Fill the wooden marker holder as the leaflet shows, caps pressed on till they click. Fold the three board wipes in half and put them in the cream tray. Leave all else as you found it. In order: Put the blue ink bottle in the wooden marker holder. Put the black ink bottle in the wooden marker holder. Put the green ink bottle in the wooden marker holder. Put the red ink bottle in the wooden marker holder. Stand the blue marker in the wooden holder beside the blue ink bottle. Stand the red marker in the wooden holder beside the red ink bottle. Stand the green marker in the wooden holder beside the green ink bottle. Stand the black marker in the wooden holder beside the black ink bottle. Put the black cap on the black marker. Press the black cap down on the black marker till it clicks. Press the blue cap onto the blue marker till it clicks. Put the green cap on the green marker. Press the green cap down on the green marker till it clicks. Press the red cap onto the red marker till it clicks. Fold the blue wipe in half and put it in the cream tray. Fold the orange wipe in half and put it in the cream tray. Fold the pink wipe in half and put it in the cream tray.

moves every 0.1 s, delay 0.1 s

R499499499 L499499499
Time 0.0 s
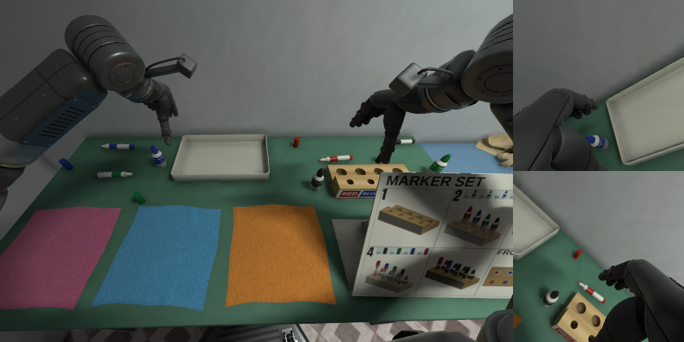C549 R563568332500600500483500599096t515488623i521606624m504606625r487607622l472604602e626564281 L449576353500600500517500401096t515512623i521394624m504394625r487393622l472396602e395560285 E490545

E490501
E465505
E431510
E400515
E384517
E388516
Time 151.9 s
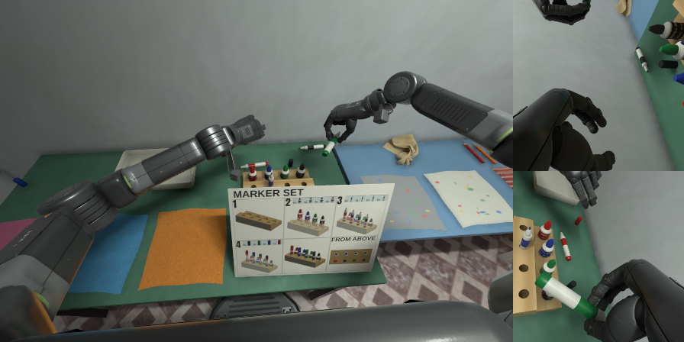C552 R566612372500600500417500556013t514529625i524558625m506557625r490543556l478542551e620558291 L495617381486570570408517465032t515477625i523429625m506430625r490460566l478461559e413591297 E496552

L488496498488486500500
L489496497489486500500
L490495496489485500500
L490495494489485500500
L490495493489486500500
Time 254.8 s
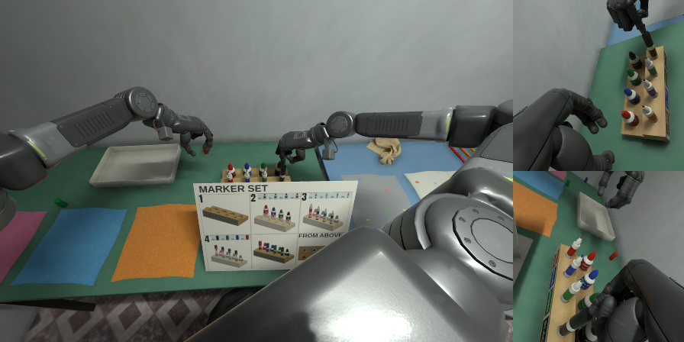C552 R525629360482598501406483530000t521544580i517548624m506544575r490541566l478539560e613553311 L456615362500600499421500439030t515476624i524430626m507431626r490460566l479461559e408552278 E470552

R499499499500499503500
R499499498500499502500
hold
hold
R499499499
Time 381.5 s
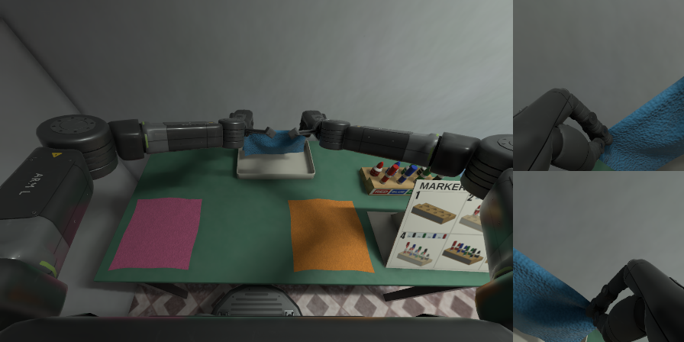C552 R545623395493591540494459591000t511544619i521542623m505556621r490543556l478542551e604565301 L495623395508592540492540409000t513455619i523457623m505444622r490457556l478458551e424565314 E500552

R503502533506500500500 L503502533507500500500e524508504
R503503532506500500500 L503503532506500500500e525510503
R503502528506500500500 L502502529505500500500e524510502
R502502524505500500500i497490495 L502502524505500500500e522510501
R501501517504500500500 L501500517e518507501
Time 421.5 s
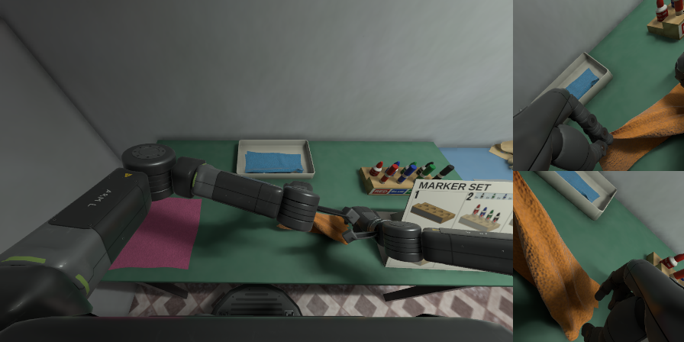C552 R576657313500600499502501600019t515523624i515570625m506544574r490540566l479539560e634564258 L534633318506600500475501403000t514459621i524457623m506447623r490457556l478458551e447581313 E500552

R498505502499507500500t500510498i501490498m500500498r500500498l500500498e495504512
R497507502498508499500t499496501i499504501m500500501r500500501l500500501
R497508502498507499500i499503501
R498509502499505500500t500495501
R499509501500503500500m500500501
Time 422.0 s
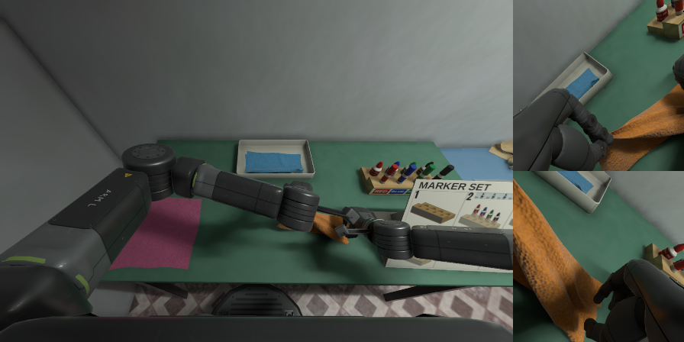C552 R576661314500600497513503599015t515525624i515568625m506543574r490540566l478539559e632567264 L534633318506600500475501403000t514459621i524457623m506447623r490457556l478458551e447581313 E500552

R499508500500502500500
R499507499
R499505500
R499503499
hold
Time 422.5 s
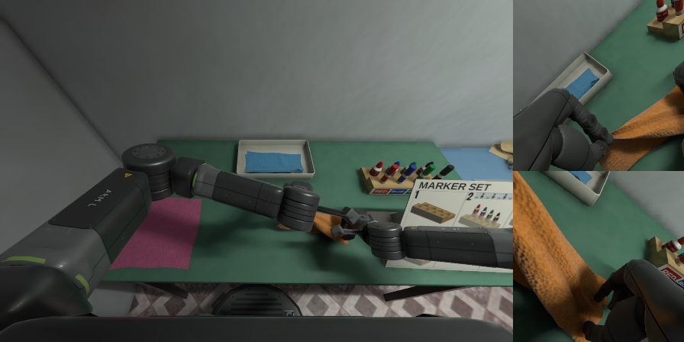C552 R576665314500600497515503599016t515525624i515569626m506543574r490540566l478539560e631569266 L534633318506600500475501403000t514459621i524457623m506447623r490457556l478458551e447581313 E500552

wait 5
R499499499
hold
hold
hold
R499501499
hold
R499502499
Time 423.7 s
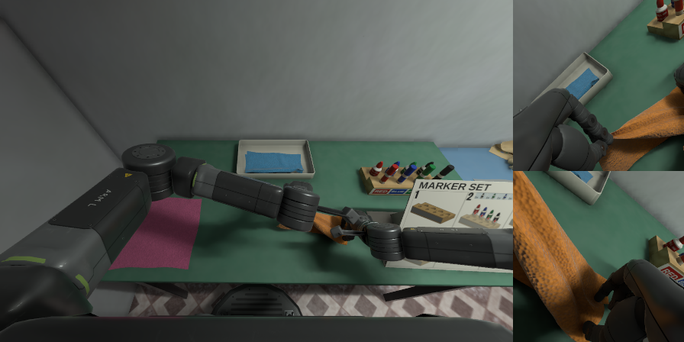C552 R576665314500600497515503599016t515525624i515569626m506543574r490540566l478539560e631569266 L534633318506600500475501403000t514459621i524457623m506447623r490457556l478458551e447581313 E500552

R499502499
hold
Rt499499501
hold
hold
Ri501500500
Rt500498500
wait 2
Rt500503500i500498500
Rt500506500i500496500
hold
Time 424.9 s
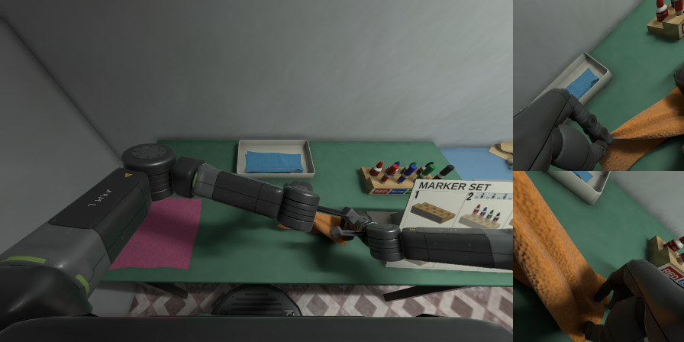C552 R576666314500600497515502599015t515525625i515569625m506543574r490540566l478539560e630570266 L534633318506600500475501403000t514459621i524457623m506447623r490457556l478458551e447581313 E500552

Rt500506500i500495500
Rt500507500i500494500
R500501500t500507499i500494500
Rt500503499i501493500
Ri501493500
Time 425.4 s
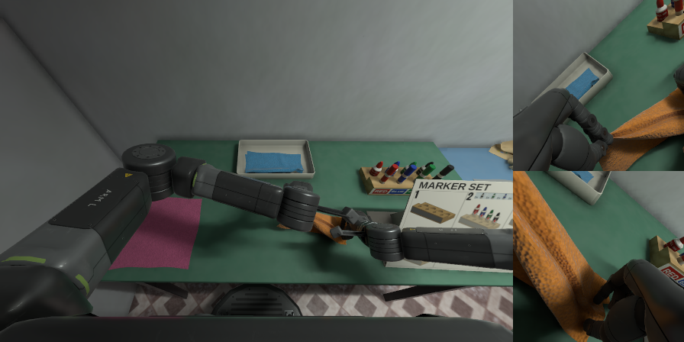C552 R576666314500600497515503599008t515530625i515563626m506543574r490540566l478539560e631570266 L534633318506600500475501403000t514459621i524457623m506447623r490457556l478458551e447581314 E500552

Ri501493499
Ri501492499
Ri501493500
hold
Ri501494499
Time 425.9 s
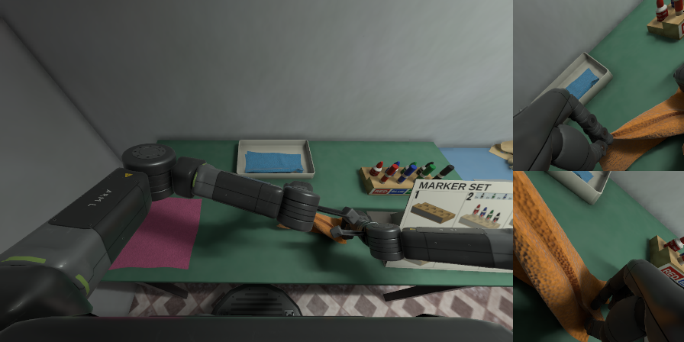C552 R576666314500600497515503599004t515530625i516555626m506543574r490540566l478539560e631570266 L534633318506600500475501403000t514459621i524457623m506447623r490457556l478458551e447581313 E500552

hold
R500501499t501509498i502490497m500500499r500500499l501500499
Rt502518495i503485494m500500497r500500497l501500497
Rt502524492i503480490
Rm500500497r500500497
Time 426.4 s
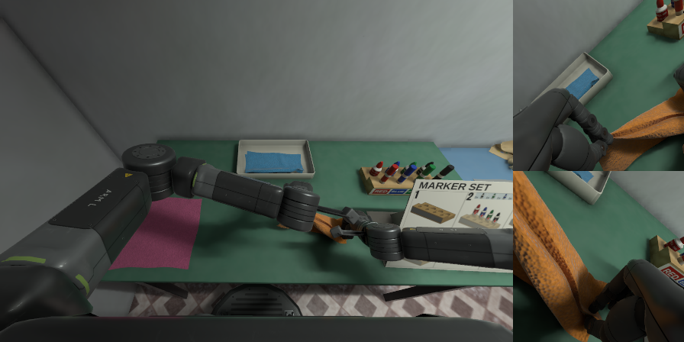C552 R576666314500600497515503599000t515532624i517549625m506543573r490540564l479539558e631570266 L534633318506600500475501403000t514459621i524457623m506447623r490457556l478458551e447581313 E500552

R500502499m500500497r500500497l501500498
Ri503480490m500500497l501500498
R499501499m500500497r500500497l501500498
Rm500500497r500500497l500500498
Rm500500497l500500498
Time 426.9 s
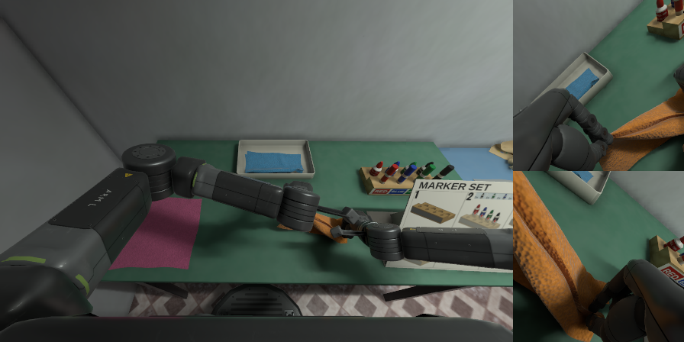C552 R576666314500600497515503599000t515534624i518549625m506544568r491540560l480539555e631570266 L534633318506600500475501403000t514459621i524457623m506447623r490457556l478458551e447581313 E500552

Rm500500497r500501497l500500498
Rm500500497l500501498
Rr499501498
Rm500501498r499501499
Rr499501499l500501499
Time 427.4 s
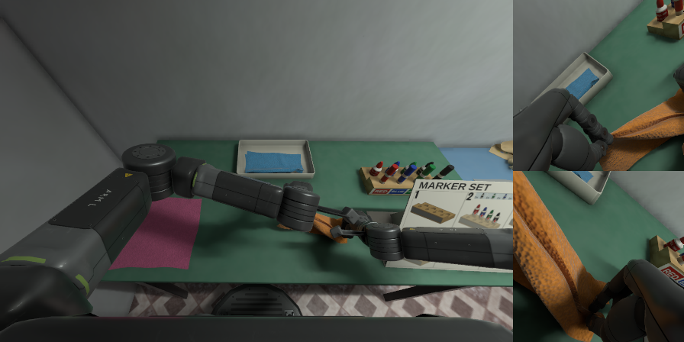C552 R576666314500600497515503599000t515534624i518549625m506544563r490542557l479541551e631570266 L534633318506600500475501403000t514459621i524457623m506447623r490457556l478458551e447581313 E500552

hold
Rr500502499l500501499
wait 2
R500500499
R500499499500499500500
R499496499
R499493500500498500500 L499499500
R499489501 L498499500
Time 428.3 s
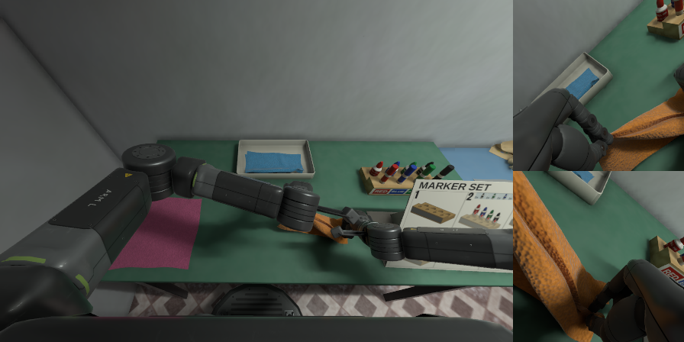C552 R576665314500600497514503599000t515534624i518549625m506545563r490543556l478542551e631569265 L534633318506600500475501403000t514459621i524457623m506447623r490457556l478458551e447581313 E500552

R499487501501498500500 L497499500
R499485501501498500500 L495498500
R499484502501497500500 L494498500
R499482502500497500500 L494498500
R499481502500496500500 L494498500
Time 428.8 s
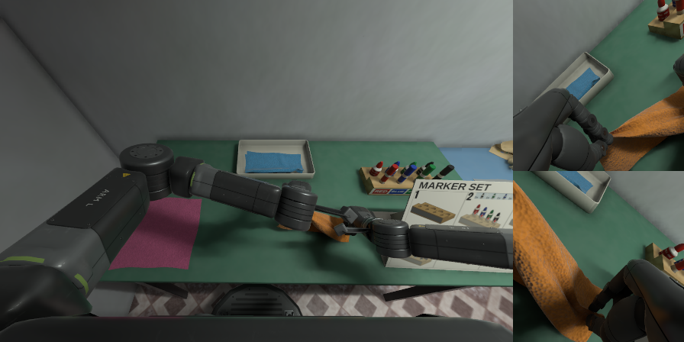C552 R576659315500600498510502599000t515534624i518549625m506545563r490543556l478542551e633565262 L532633319507600500475501403000t514459621i524457623m506447623r490457556l478458551e445581313 E500552

R499480502501496500500 L494497500500499500500
R499479502501496500500 L494497500
R499479502501496500500 L493497499
R499478502500496500500 L493497500
R499478502500496500500 L493496500
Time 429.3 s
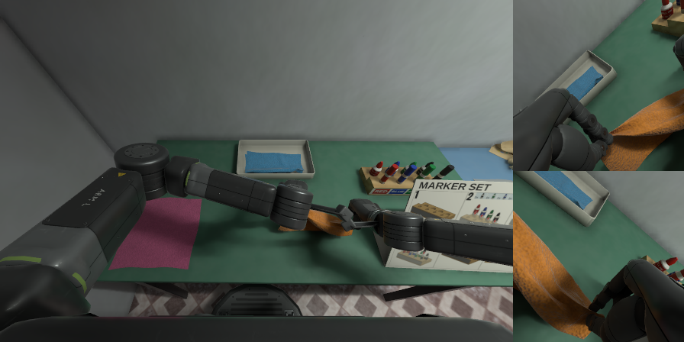C552 R576649316500600499503501600000t515534624i518549625m506545563r490543556l478542551e635561257 L530632319507600500476501403000t514459621i524457623m506447623r490457556l478458551e442581313 E500552

R499478502500497500500 L493496500
R499478503501496500500 L493495500
R499479502501496500500 L493495500
R499479502 L493495500
R499480502 L494495500
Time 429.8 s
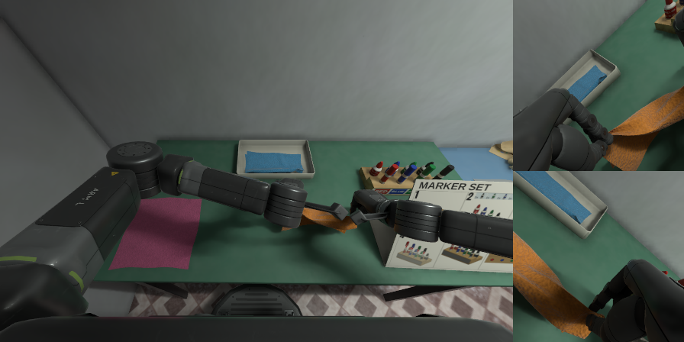C552 R576639317500600500497500600000t515534624i518549625m506545563r490543556l478542551e636557252 L527630319506600500476501403000t514459621i524457623m506447623r490457556l478458551e440580314 E500552

R499481502 L496495500
R499483502 L498495500
R499485501 L498496500500499499500
R499486501 L499496500
R499488501 L499497500
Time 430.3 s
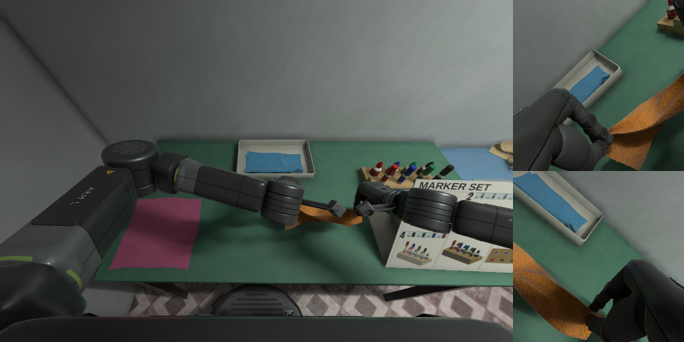C552 R576631318500600500497500600000t515534624i518549625m506545563r490543556l478542551e637556250 L526628320507600500477501403000t514459621i524457623m506447623r490457556l478458551e439579314 E500552

R499490501 L499497499
R499493500 L499497499
R499495500
R499497500
L499499500
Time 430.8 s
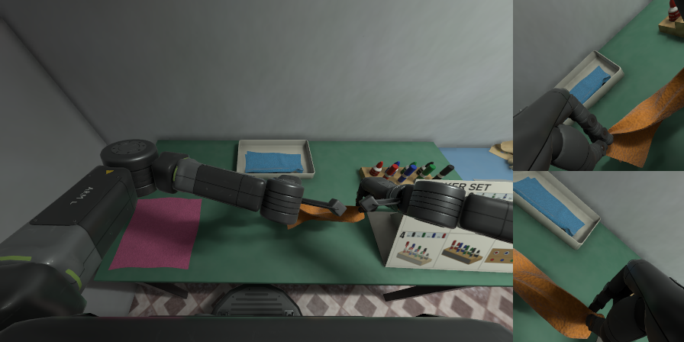C552 R576628319500600500497500600000t515534624i518549625m506545563r490543556l478542551e637555249 L526627319507600500477501403000t514459621i524457623m506447623r490457556l478458551e439579314 E500552

hold
hold
hold
hold
hold
